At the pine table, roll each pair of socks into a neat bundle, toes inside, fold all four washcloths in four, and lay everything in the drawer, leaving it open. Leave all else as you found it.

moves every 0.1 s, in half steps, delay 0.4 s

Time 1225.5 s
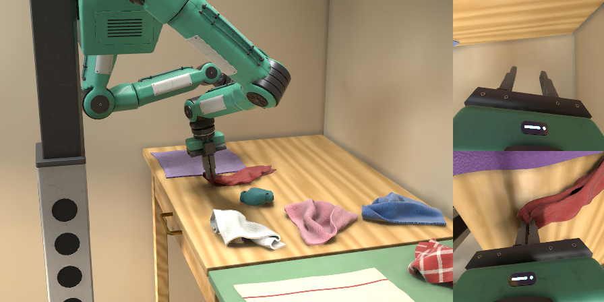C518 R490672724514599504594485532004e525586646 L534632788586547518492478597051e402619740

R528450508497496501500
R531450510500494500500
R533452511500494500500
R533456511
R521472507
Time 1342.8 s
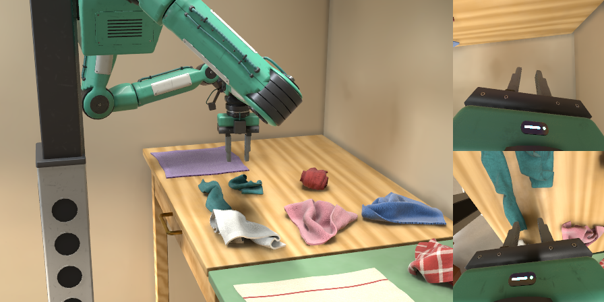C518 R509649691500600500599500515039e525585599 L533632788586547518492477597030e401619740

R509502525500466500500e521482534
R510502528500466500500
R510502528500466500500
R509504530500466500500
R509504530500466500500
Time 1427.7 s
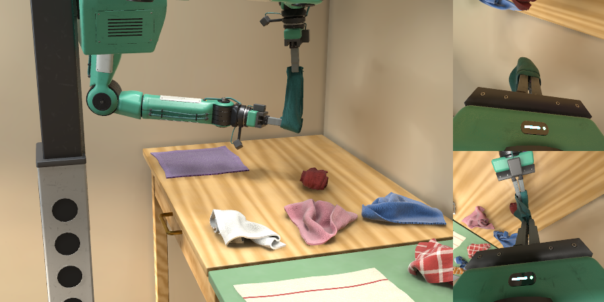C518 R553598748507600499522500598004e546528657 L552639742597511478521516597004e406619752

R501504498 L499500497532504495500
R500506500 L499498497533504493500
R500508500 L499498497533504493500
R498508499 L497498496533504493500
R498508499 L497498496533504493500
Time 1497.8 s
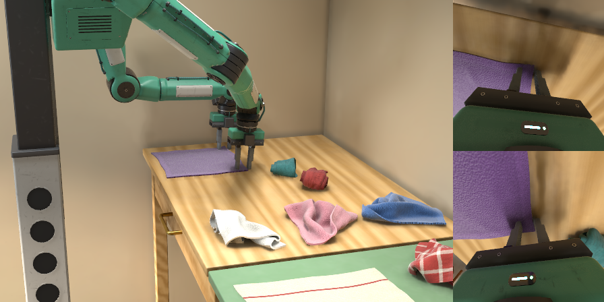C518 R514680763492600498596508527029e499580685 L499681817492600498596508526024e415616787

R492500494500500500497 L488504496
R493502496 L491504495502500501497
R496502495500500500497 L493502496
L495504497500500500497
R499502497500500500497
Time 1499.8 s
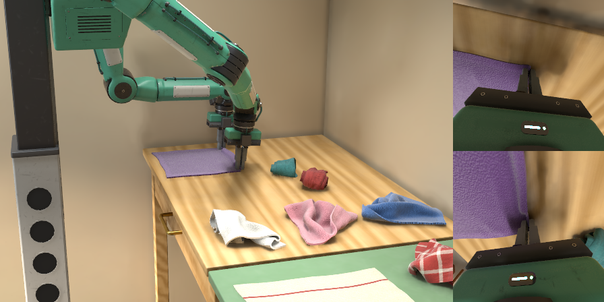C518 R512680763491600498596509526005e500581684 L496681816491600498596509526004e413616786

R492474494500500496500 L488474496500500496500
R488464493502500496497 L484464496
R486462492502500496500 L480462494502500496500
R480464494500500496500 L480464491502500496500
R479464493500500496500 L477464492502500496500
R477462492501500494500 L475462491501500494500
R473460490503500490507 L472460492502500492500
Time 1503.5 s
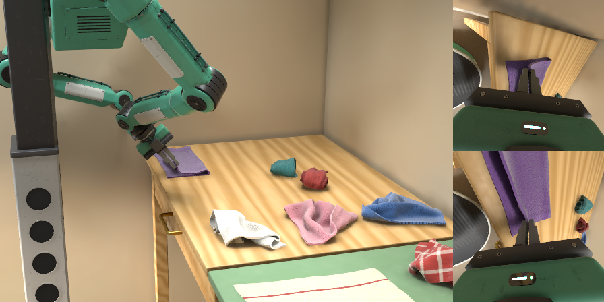C518 R460674749561578516575437520004e484598676 L445675802561578517575437520003e333597757

L499498497
hold
hold
hold
R494498494 L495498497
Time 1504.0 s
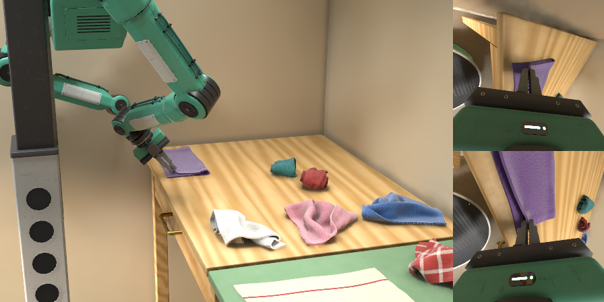C518 R459676749562576517574436520004e482601674 L444677802562577517574436520003e332596757

R490500493 L491498495501500498500
R489500492 L488498496
R488498493498498499500 L488500496
R491498495
R496500498500500500500
R499500497
hold
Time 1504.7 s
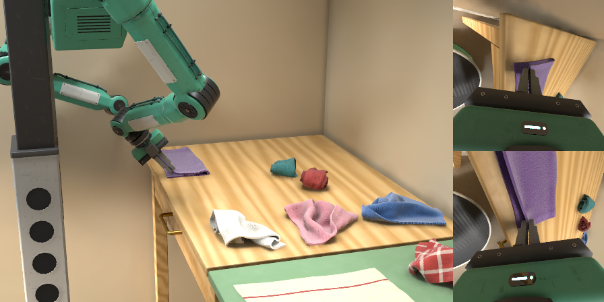C518 R457676748562576517574436520004e481601674 L442677801562576517574435520003e331595758

R499498497500500500510 L499498497502500501510
R499498497500500500504 L499498497502500501504
R499498497502500501497 L499496497500500500504
R499496497
R499496497500500500505 L498496499500500500505
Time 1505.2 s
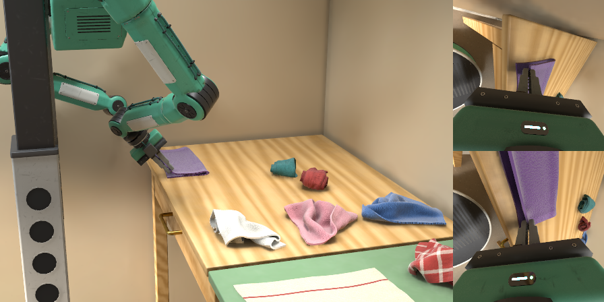C518 R457677748562577517574436521008e481602674 L442678801562576517574435520003e331595757

R499494497 L498496499
L497494496
R495494497 L494492494
R489490494 L489492494
R485486494 L485488494
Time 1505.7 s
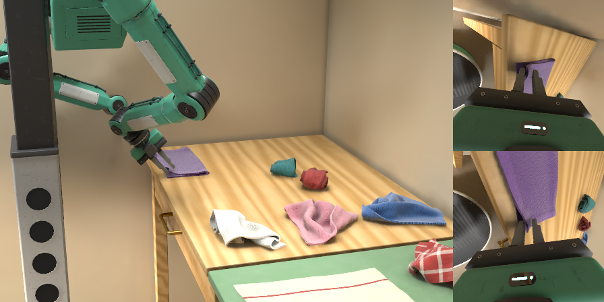C518 R457676748562577517574436521016e481601674 L442677801562576517574436520016e331595757

R481486492 L482484495
R479478493 L479476493
R477466492 L477468492
R477454492e505494507 L478454491
R475446491e507494508 L475446491
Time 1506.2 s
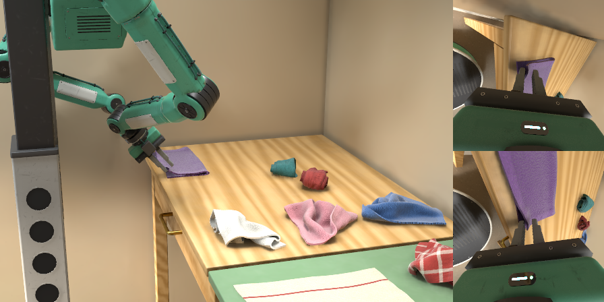C518 R455674747562577517574436521016e481602674 L439675801562577517574436520016e328592756

R482460495e503496506 L483458493
R493484496 L493482496
hold
R501500498
hold
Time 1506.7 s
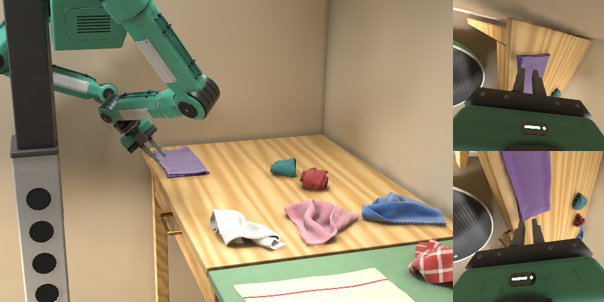C518 R448663745562577517574436521016e481601675 L433665799562577517574436520016e321585754

hold
hold
R499500497
hold
hold
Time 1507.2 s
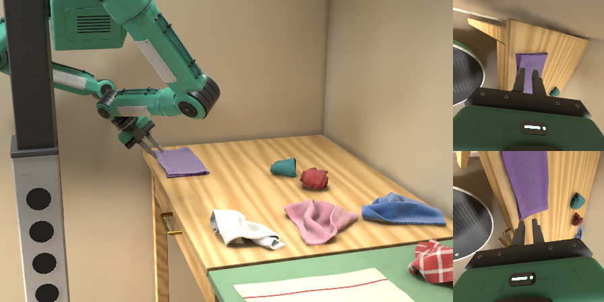C518 R448663745562577517574436521016e481601675 L433664799562577517574436520016e321584754

R508486472502502505503 L509492491506510510503
R516470448501504512505 L517488484511520517505e512516511
R522466437500504513500 L523486478512522520500e518520514
R522468437500504513503 L523486478511522522503e520524513
R522470437500504513500 L522488480511522522500e524526515
R522470437498504512503 L520490479514522521503e524526515
R522472437498504512500 L520492475514522521500
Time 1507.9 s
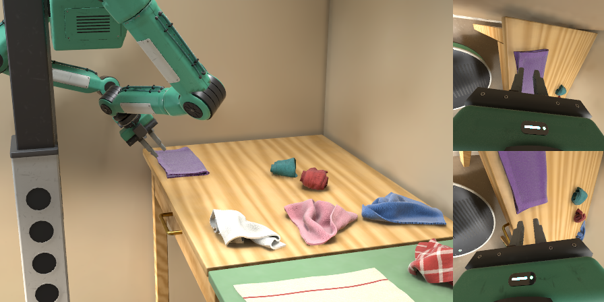C518 R451658737557581516579441519021e488599666 L436662796556582515582443508021e323587755

R520472436500504513503 L521492473512522520500
R522474433500506513500e533474429 L521494473511522522500
R522476433498506512500e533470429 L521494473511522522505
R522480433498506512500e527470424 L522496471510524519500
R523480431499506511503e523468419 L523498469507528517500
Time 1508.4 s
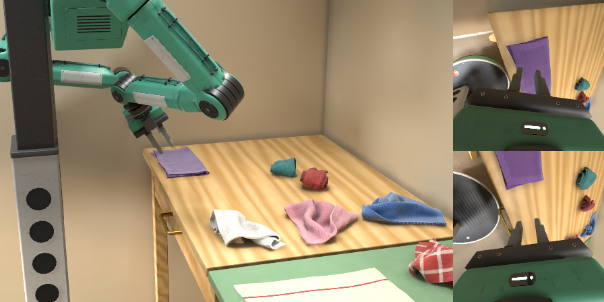C518 R458650720546588513586452517030e498595648 L442660791542590515590460484027e331595759

R522480428500506509500e518464415 L523500465507530517500
R523480426500506509500e516458411 L524500463507528517504
R524480425499508511500e512452409 L526502459505528516500
R525480423499508511503e507448406 L529502459505530516500
R526482425500508509500e501444403 L528504456505530516500
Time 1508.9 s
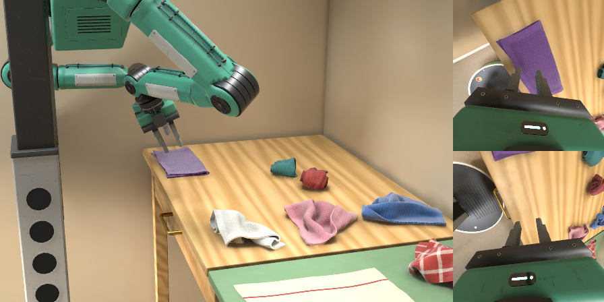C518 R465644702537592510592462512033e505586627 L449659783529595515589479459032e341603765

R526484425500508509500e495440402 L528504456505530516504
R523484426500508509500e488436403 L526504455505528516500
R522486428500506509504e482434407 L526504455505528516500
R523490431499508511500e476434413 L523506456505530516500
R524494433499508511500e471436419 L523506458505530516504
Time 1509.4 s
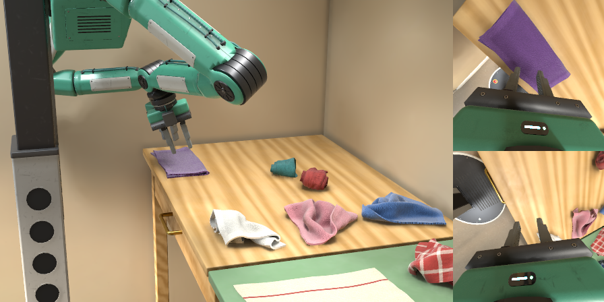C518 R472639682529595508595471506036e506571601 L457660772517598514576495436040e354610770

R523496440500506509500e467440426 L520506458505528516500
R520498441501506507500e463444433 L516508461505528516500
R521498443500506504500 L513508462504526514500
R520498445498504504500 L512510461501522512500
R518498449498504504500 L512516461499520511500
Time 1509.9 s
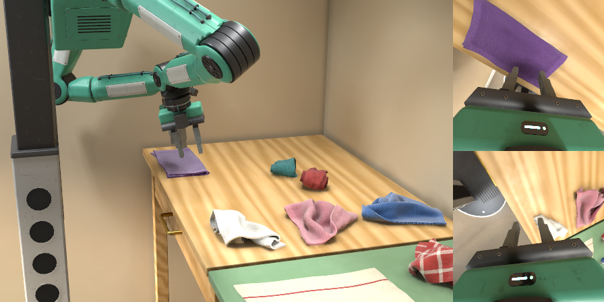C518 R479637663520598506598480500040e499554578 L464662760506599516556510418044e370616771

R518498449501504503500 L511520463498518508500
R519498451501504503500 L509522466496518507500
R518498453500504504500 L508524472496516507500
R519498456498506504500 L504526484497512505500
R519498460499506502500 L501524494499510502500
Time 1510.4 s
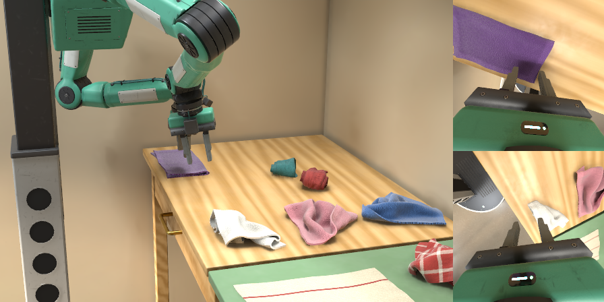C518 R485637649517598505598483496040e488542564 L468666749498599517536516408044e381619770

R514498469501504503500 L497524501
R507498479 L496526503
R503500490 L497528501
L497524501
R499498502 L499514502
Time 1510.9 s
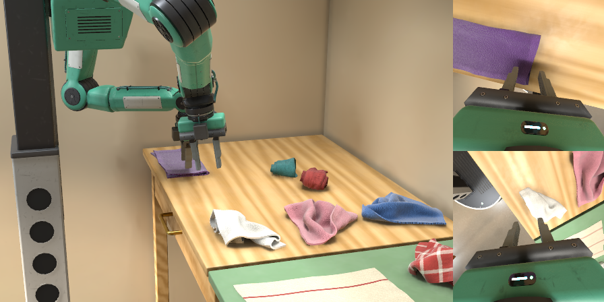C518 R491637637514599505599486491040e478534556 L469673745496599516525516405044e384620769

hold
hold
hold
hold
hold
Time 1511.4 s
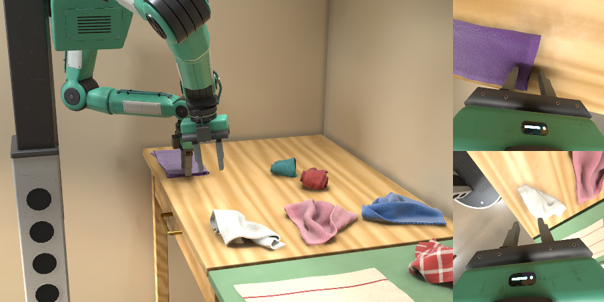C518 R492637636514599505599487491040e477533555 L469678745496599516526516405044e384620769

R496498503 L498500504
R495498504
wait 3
L497500501
L497502501
R499498502 L496504503
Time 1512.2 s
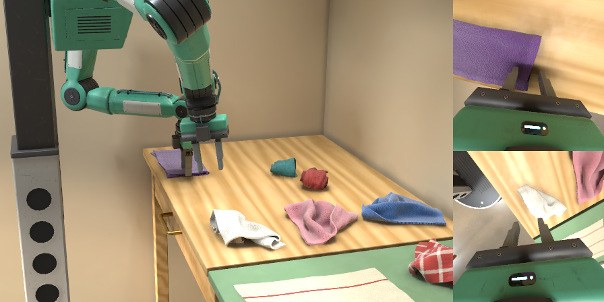C518 R491637636514599505599487491040e477534555 L469678746496599516526516405044e384620769

L498504504
L498504504
L499504502
L497504501
L497504501
L497504501
L499504502
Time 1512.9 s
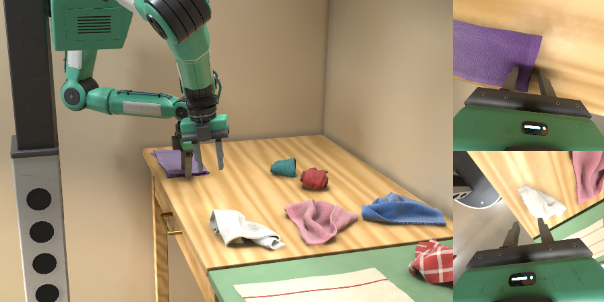C518 R492637636514599505599487491040e477534555 L469679746496599516526516405044e384620769

L498504504499500502495
L497506505
L496504507
L495504509501500498495
L494504511
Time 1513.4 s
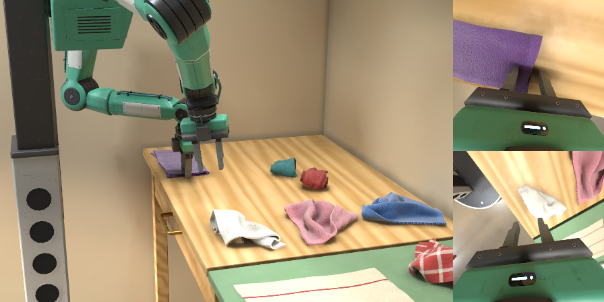C518 R492637636514599505599487491040e477534555 L469681746496599516526516405044e384620769

L495502509500500500495
L494502511
L495502509500500500495
L496504507
L496504507500500500495
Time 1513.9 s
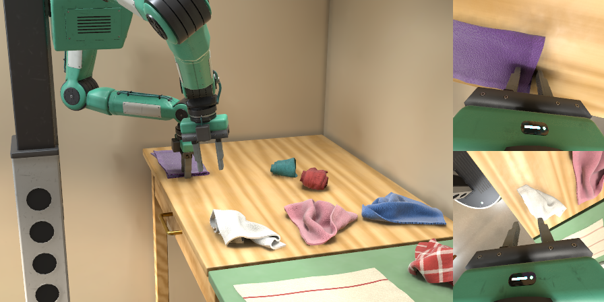C518 R492637636514599505599487491040e478534555 L469681747496599515526516405030e383619770

R497498501 L495502509
L496504507500500500495
L495504509
L496504507500500500495
L496502507
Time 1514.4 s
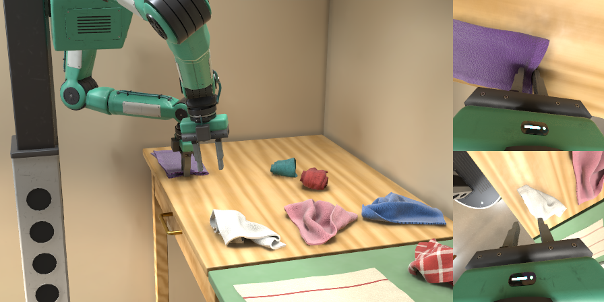C518 R492637636514599505599487491040e478534555 L468681749496599515526516405020e383619771

L496504507500500500496
L495504509
hold
hold
L498502504500502500497
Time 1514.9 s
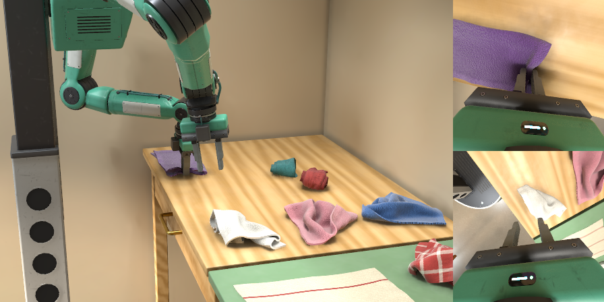C518 R492637636514599505599487491040e477534555 L468681750496599516526516405011e383619772

L498504504
hold
hold
hold
L496490507498498499500
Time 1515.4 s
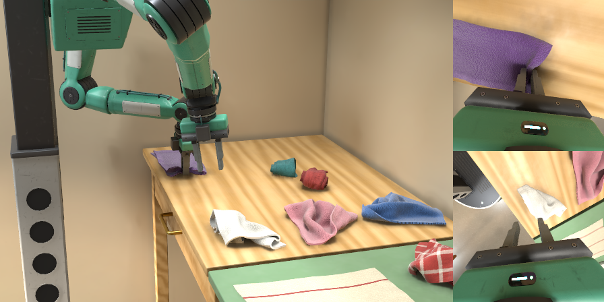C518 R492637636514599505599487491040e477534555 L468681751496599516525516405011e382619772

L494476511
L494468515496500498500
L493464517
L492464519498500499500
L492466519
L492466523498500499500
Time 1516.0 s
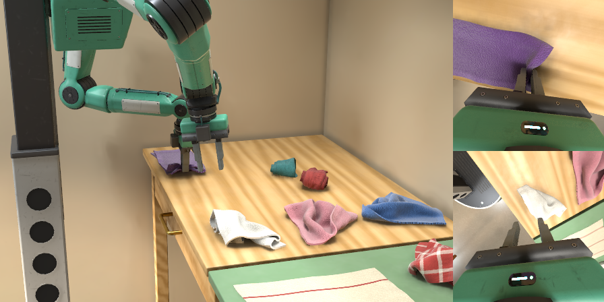C518 R492637636514599505599487491040e477534555 L467677752496599514526515405011e381619774

L491466525496498500500
L491466529
L489466533496500498500
L487468536
L487470536496500498500
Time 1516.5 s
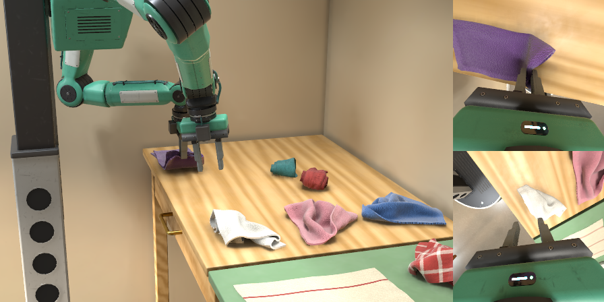C518 R492637636514599505599487491040e477534555 L466668758497599512527513404011e378618777

L491480525
hold
hold
hold
hold
